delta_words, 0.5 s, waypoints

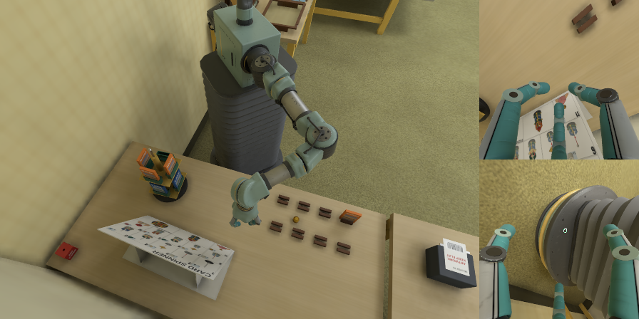R -35 1413 1324, 32 87 -38, -2 -39 -92, 142, tips 0 -82 147, 71 41 147, -71 41 147. L 7 930 316, -2 100 -2, 90 1 -44, 35, tips 0 26 147, 22 -13 146, -22 -13 147. Base. Camera 1820, -1 85 53, 100 1 0

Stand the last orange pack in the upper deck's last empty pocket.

R right 0 tipaway 0m500500500 L right 147 down 21 near 13 tipaway 1 ccw 35 open 1t500500500i500500500m500500500 B500500500
